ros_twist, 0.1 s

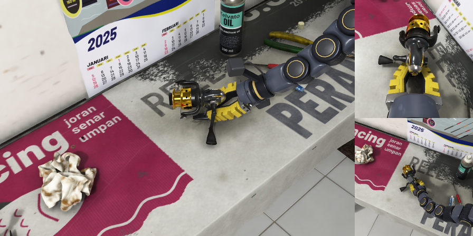R 537 140 30, 71 -42 -57, -37 -91 20, 3. Camera 785 619 564, -23 -66 -72, -92 39 -6

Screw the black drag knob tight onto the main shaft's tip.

twist: {linear: {x: -0.003, y: -0.003, z: -0.010}, angular: {x: -0.16, y: -0.07, z: 0.02}}
gripper: {position: 0.000}
